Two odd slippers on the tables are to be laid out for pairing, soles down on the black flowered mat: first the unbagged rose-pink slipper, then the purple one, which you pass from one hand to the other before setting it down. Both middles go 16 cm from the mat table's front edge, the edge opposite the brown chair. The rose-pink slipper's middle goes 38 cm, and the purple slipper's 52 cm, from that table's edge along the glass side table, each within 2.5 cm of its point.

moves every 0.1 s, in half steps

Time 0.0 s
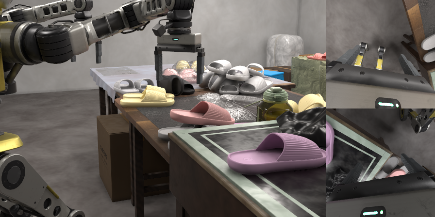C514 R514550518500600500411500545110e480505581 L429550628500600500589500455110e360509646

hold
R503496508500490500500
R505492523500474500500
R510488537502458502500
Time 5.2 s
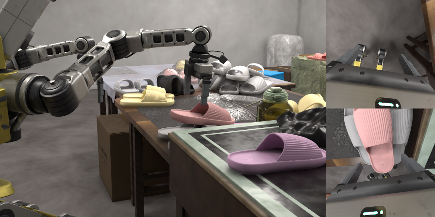C514 R530576579491599505541508409110e464530587 L429588628500600500589500455110e361548646

hold
R496510496508502503500
R495522491516502504500
R493536493516502502500
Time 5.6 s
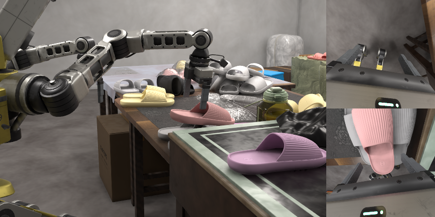C514 R530580578490599512540516410110e465529586 L429588628500600500589500455110e361548646

R492546499514502502500
R494550503
R495550505
R495548509
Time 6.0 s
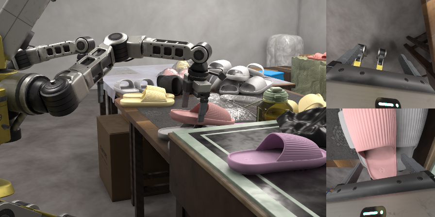C514 R528589579489598517539520410110e465532588 L429588628500600500589500455110e361548646

R495542507
R498524504
hold
R500500500
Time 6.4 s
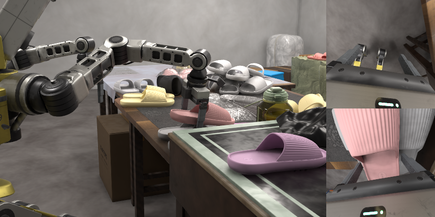C514 R527595580489598517539520410110e464535590 L429588628500600500589500455110e361548646

R500500500500502500460
R500500500500502500460
R500500500500500500460
R500500500500500500490
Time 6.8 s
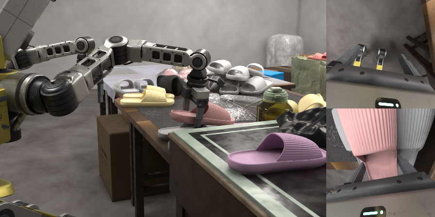C514 R527595580489598517538520410083e464535590 L429588628500600500589500455110e361548646

R500500500500500500490
R500500500500500500490
R500500500500500500490
R500500500500500500490
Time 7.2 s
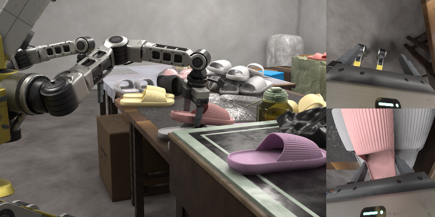C514 R527595580489598517538520410074e464535590 L429588628500600500589500455110e361548646

R500500500500500500490
R500498500500500500490
R500494500500500500490
R500474500500500500490
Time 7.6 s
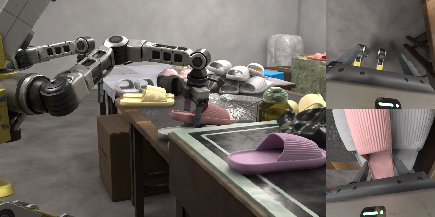C514 R527594580489598517538520410065e464534590 L429588628500600500589500455110e361548646

R500454500500500500490
R500448500500500500490
R500454500500500500490
R500472498500500500490
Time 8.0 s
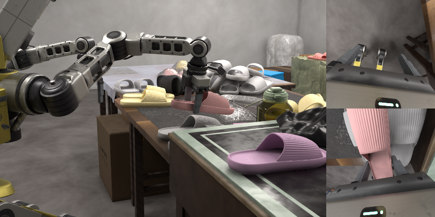C514 R527584580489598517538520410059e463530588 L429588628500600500589500455110e361548646

R500490500500500500490
R500500500500500500490
R500502500500500500490
R500500500502500498490
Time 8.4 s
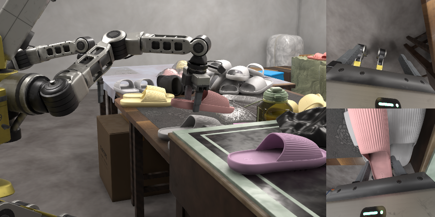C514 R527584580489598517538520410055e463530588 L429588628500600500589500455110e361548646

hold
R499496508498502496500
R498492518493504487500
R494488532489506477500
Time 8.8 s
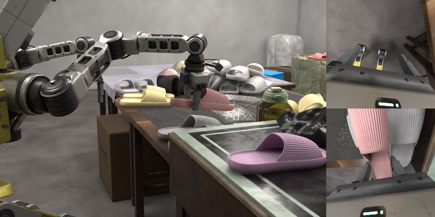C514 R527582582496599514537515408055e460530590 L429588628500600500589500455110e361548646

R491486543485508470500
R485492563487508474500
R476500584492506483500
R469508597497504492500
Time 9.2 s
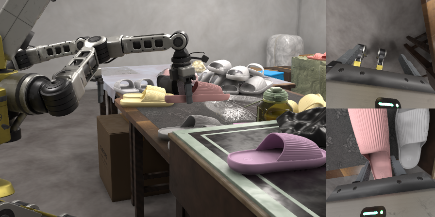C514 R524581595512599506534502406055e446535598 L429588628500600500589500455110e361548646

R466514601
R466518601
R464518599e475508507
R464516599e480490500
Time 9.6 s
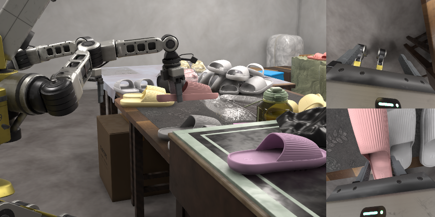C514 R516585617513599505533501406055e439539601 L429588628500600500589500455110e361548646

R466514601e490488497
R469528593e498500500
R473552579e504510502
R481574556e504518504
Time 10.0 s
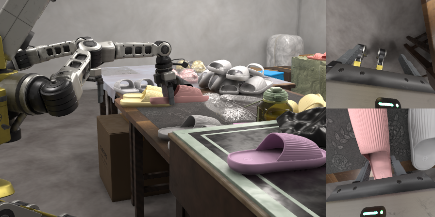C514 R509592637513599505533501406055e438539601 L429588628500600500589500455110e361548646

R493588529e506514503
R499586508e508508501
R500568500e506508501
R498548498e504510502
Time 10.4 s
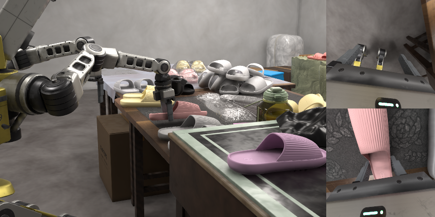C514 R508611641513599506533501406055e440542602 L429588628500600500589500455110e361548646

R500532498e504510502
R500520500500500498540e500502500
R500510500500500500540
R500506500498500502540
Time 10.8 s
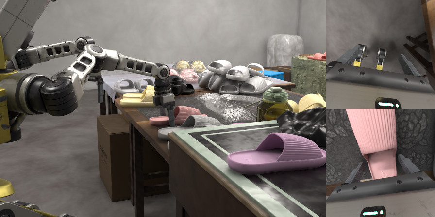C514 R508615641514599506533501406095e440543602 L429588628500600500589500455110e361548646

R500500498498500500515
hold
R500500500
hold
hold
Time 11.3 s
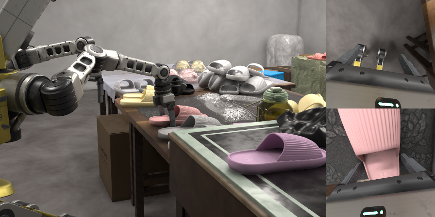C514 R508615641514599506533501406110e440543602 L429588628500600500589500455110e361548646

R496468498
R497434494
R508412481
R522410466500500500500
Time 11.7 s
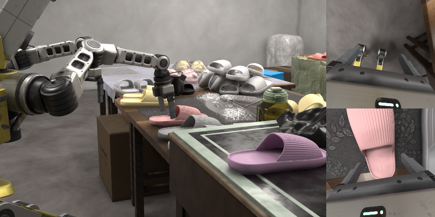C514 R508605640514599506533501406110e439537600 L429588628500600500589500455110e361548646

R534410452502500498500
R539416442
R540426430500500496500
R538436420
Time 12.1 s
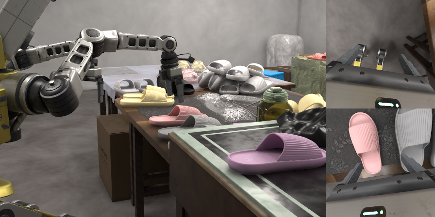C514 R517585626516598507534501406110e441527595 L429588628500600500589500455110e361548646

R536446412500502496500
R535454405e510456469
R533460403500500496500e512456465
R532464401500500496500
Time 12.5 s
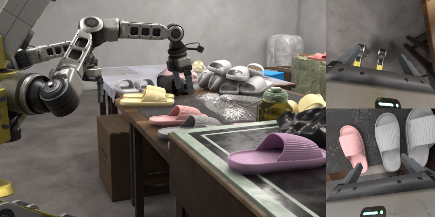C514 R524574606518598508533501406110e443518589 L429588628500600500589500455110e361548646

R530468399
R530472399500502496500
R528474397
R528476397500500496500
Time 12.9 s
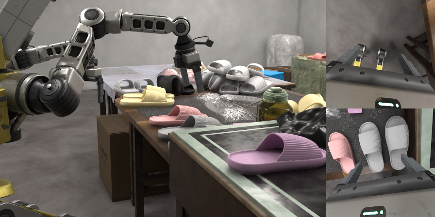C514 R530568586521598508532501405110e447511581 L429588628500600500589500455110e361548646

R528480395
R526482394500502496500
R526484394
R524486394500500496500e531476445
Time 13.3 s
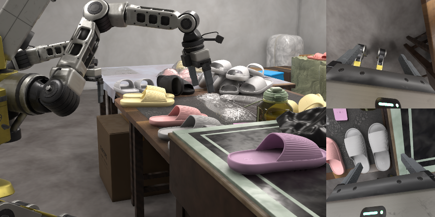C514 R536564563523597509532501405110e453505571 L429588628500600500589500455110e361548646

R525488392500500496500e531478439
R525490392e533482439
R524492394498502496500
R524494394500502496500
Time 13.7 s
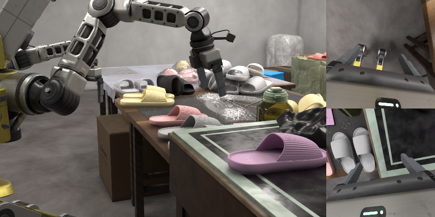C514 R542561536526596509532501405110e460501558 L429588628500600500589500455110e361548646

R523496392500500496500
R523500392500500496500
R523502392e541512442
R523504392500502496500e548524449
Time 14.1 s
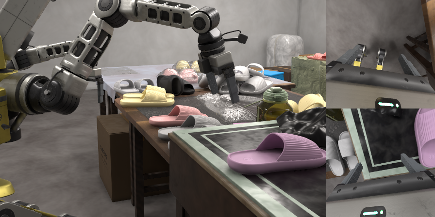C514 R547561513528596510532501405110e469502543 L429588628500600500589500455110e361548646

R520508394e548528449
R518512393500500496500e550536447
R520520394500500496500e555546446
R518526395e555556444
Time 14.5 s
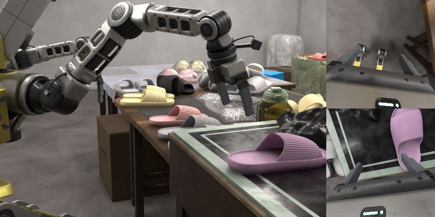C514 R550563492530595511531501405110e480510531 L429588628500600500589500455110e361548646

R516532397500502498500e549560439
R513536403e542564434
R511534421500500498500e531560441
R509526443e521550456
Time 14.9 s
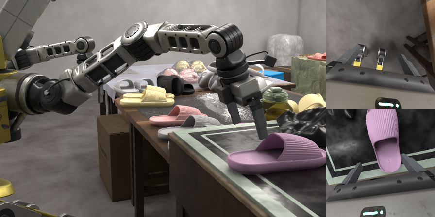C514 R554571468531594511531501405110e490523517 L429588628500600500589500455110e361548646

R504514468e511530477
hold
hold
hold
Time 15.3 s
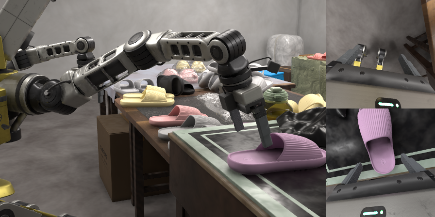C514 R554573464532594511531501405110e491527514 L429588628500600500589500455110e361548646

R510522501
R518542504
R522554505500498498500
R522552505
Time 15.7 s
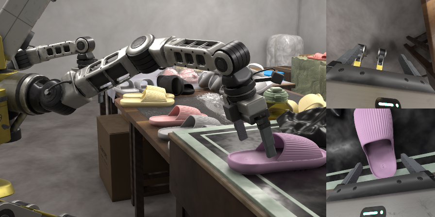C514 R558580465532594511532500405110e493531514 L429588628500600500589500455110e361548646

R520548502
R518542504
R510524503
hold
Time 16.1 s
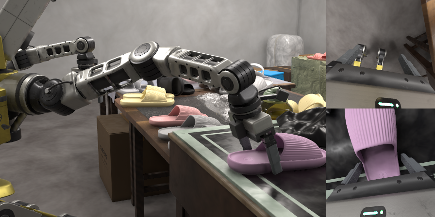C514 R561589466532594511532500405110e495535513 L429588628500600500589500455110e361548646

R500500500
R500500500500500500460
R500500500500500500460
R500500500500500500460
